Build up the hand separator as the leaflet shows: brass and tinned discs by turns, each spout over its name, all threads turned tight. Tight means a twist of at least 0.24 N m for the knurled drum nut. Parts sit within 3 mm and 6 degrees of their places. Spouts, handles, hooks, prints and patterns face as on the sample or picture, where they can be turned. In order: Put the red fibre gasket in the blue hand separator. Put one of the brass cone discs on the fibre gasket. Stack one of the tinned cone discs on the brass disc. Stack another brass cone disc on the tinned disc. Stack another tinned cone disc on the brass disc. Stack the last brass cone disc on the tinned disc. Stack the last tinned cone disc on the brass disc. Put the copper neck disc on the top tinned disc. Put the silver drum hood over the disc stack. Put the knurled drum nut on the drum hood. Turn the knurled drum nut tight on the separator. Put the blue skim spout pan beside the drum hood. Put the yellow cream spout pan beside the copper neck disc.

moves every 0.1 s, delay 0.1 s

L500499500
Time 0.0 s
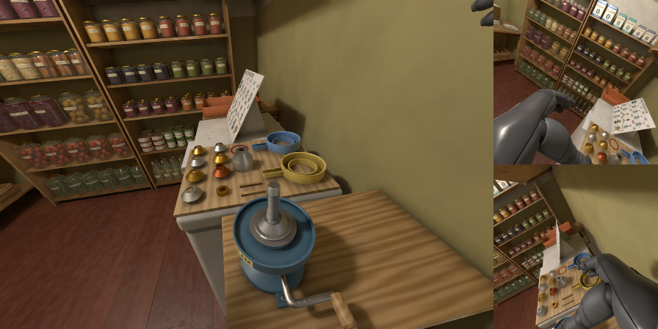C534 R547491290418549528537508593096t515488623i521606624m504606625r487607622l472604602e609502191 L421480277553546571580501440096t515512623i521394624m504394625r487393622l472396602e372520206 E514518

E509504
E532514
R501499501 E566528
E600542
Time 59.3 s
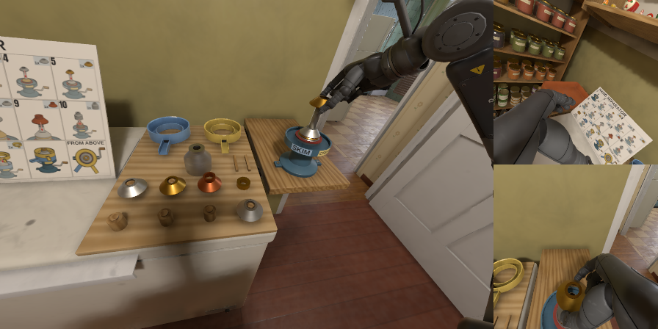C540 R549534357450586513523498597035t515512624i515580626m506544566r490541559l479540554e617542288 L407478229506546588600501493096t515512623i521394624m504394625r487393622l472396602e403519143 E480524

R500517499
R500520499
R499522500
R500525500
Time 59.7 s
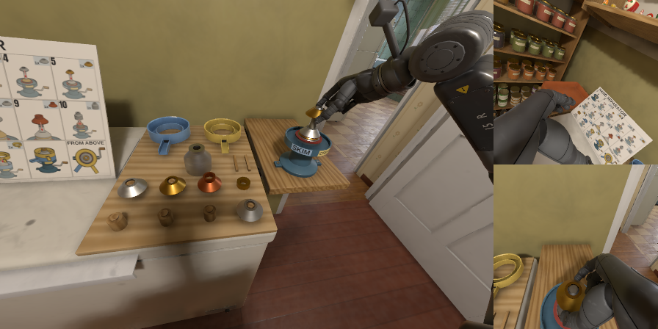C540 R549542356450586513523499597035t515512624i515580626m506544566r490541559l479540554e619545286 L407478229506546588600501493096t515512623i521394624m504394625r487393622l472396602e403519143 E480524

R500526500
R500522499
R499515499
hold
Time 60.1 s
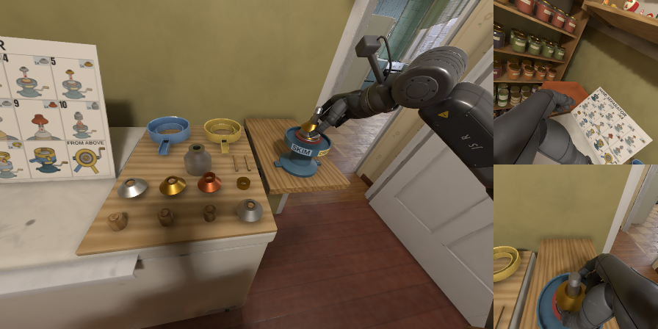C540 R549551356450586513523499597035t515512624i515580626m506544566r490541559l479540554e621548283 L407478229506546588600501493096t515512623i521394624m504394625r487393622l472396602e403519143 E480524

R500501500
R500499500
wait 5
R499499500
hold
hold
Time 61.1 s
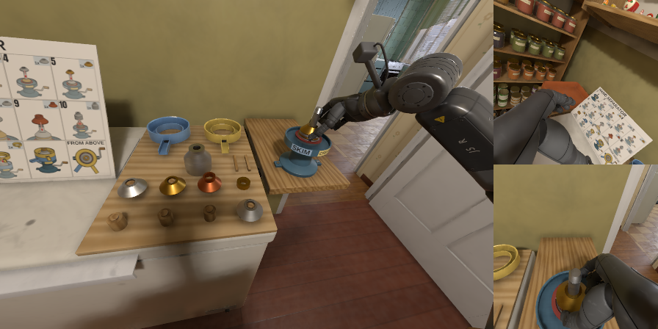C540 R549552357450586513523499597035t515512624i515580626m506544566r490541559l479540554e622549283 L407478229506546588600501493096t515512623i521394624m504394625r487393622l472396602e403519143 E480524

hold
Rt500503500i500497500
Rt500501500i500501500
Rt500499500
Rt500498500i500502500
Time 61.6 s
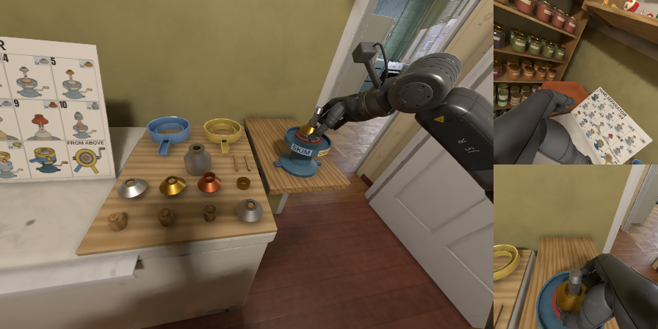C540 R548552357450586513523499597035t515512625i515581626m506544566r490541559l479540554e622549283 L407478229506546588600501493096t515512623i521394624m504394625r487393622l472396602e403519143 E480524

R499497499t500497500i500502500
R499494499t500497500i500503500
R500489499t500493500i500507500m500500503r500500502l500500502
R500482500m500500505l500500503
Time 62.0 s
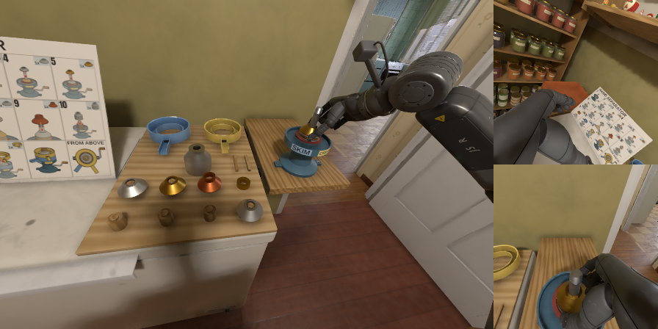C540 R548552356450586513523499597039t514509625i515584626m506544566r490541559l479540554e622549283 L407478229506546588600501493096t515512623i521394624m504394625r487393622l472396602e403519143 E480524

R498470499500499500500i500505500m500500506
R494459498t501498500m500500505r500500502
R487459495500497500500l500500502e484482515
R478468492500496500500r500500502e484482513
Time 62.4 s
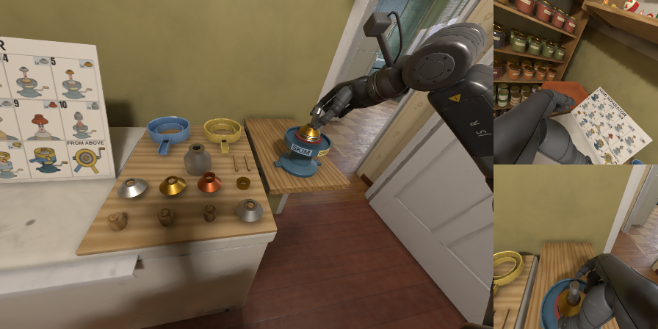C540 R548541356449585512522500597048t515503625i515590626m506543572r490541562l478540557e618545286 L407478229506546588600501493096t515512623i521394624m504394625r487393622l472396602e403519143 E480524

R465483487500493500500r499500502e486486512
R455497483500492500500l500499501
R447505481500490501500r500500502
R444509479500489502500
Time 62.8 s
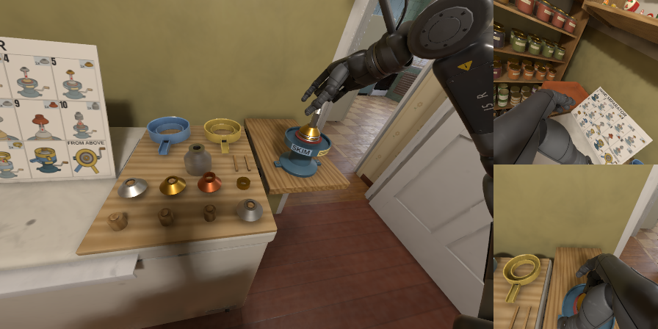C540 R536533352449586508515500599049t515503625i515590626m506544574r490541564l478540558e613539292 L407478228506546588600501493096t515512623i521394624m504394625r487393622l472396602e403519143 E480524

R442513478500488502500r500499501l501499501
R442514478500489501500r500499501
R442514478500489501500e474495519
R442513478500489501500e472495519
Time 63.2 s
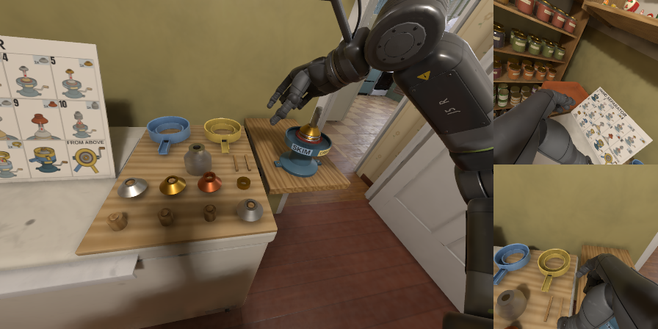C540 R514538343447585500500499600049t515503625i515590626m506544574r490540566l479539560e605538299 L407478228506546588600501493096t515512623i521394624m504394625r487393622l472396602e403518143 E480524

R443513479500489502500e470494518
R443513479500489502500
R443513479500489501500
R443512478500488501500
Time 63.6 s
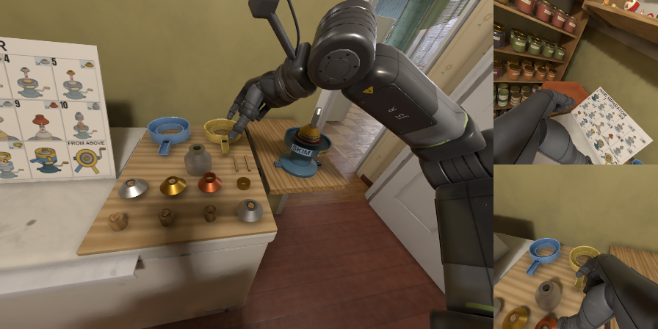C540 R491544335446584492485500599049t515503625i515590626m506544574r490540566l479539560e593536306 L407479229506546588600501493096t515512623i521394624m504394625r487393622l472396602e403519143 E480524

R443513478500489501500
R443513479500489502500
R443513479500489502500
R444514479500489502500
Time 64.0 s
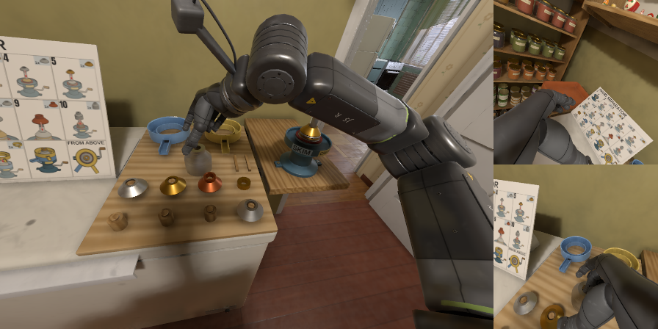C540 R469549326447583484470499596049t515503625i515590626m506544574r490540566l479539560e577536313 L407479229506546588600501493096t515512623i521394624m504394625r487393622l472396602e404519143 E480524

R448518479500490501500e457505508
R454523482500491501500e462506505
R465531486500493501500
R476536490500495502500
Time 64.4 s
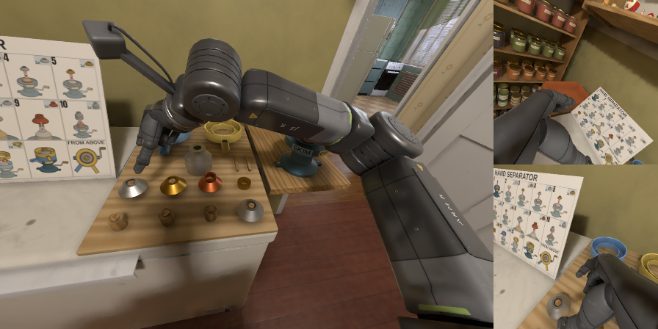C540 R449556318449583476457499590049t515503625i515590626m506544574r490540566l479539560e560538316 L407479229506546588600501493096t515512623i521394624m504394625r487393622l472396602e404519143 E480524

R489534495
R496525498
R500514499
hold
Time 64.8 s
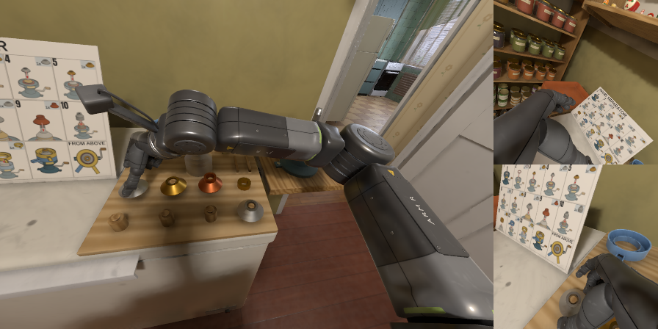C540 R442569316449582474453499588049t515503625i515590626m506544574r490540566l479539560e555545318 L407479229506546588600501493096t515512623i521394624m504394625r487393622l472396602e404519143 E480524

hold
hold
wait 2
R502498500
R503498500
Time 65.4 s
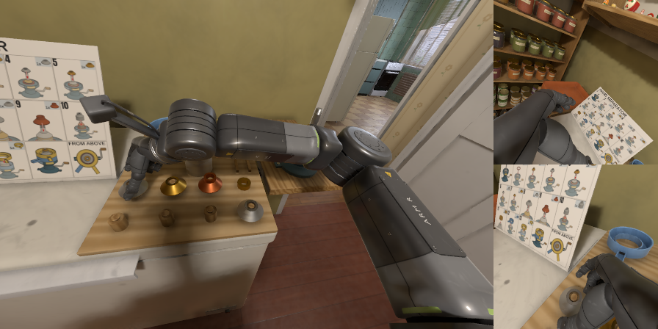C540 R441571316449582474454499589049t515503625i515590626m506544574r490540566l479539560e555546318 L407479229506546588600501493096t515512623i521394624m504394625r487393622l472396602e404519143 E480524

R503498500
hold
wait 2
R501505500
R501512500
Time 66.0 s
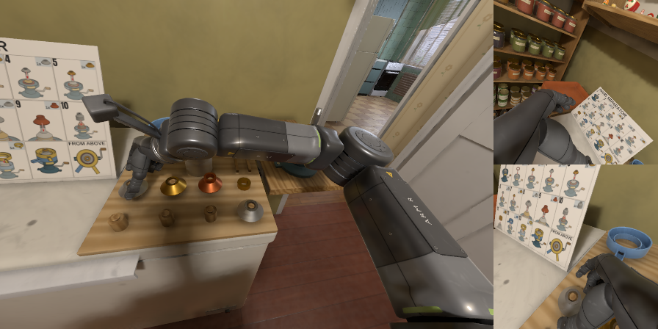C540 R442571316449582474454499589049t515503625i515590626m506544574r490540566l479539560e556546318 L407479229506546588600501493096t515512623i521394624m504394625r487393622l472396602e404519143 E480524

R501517500
R501515500
R501509500
hold
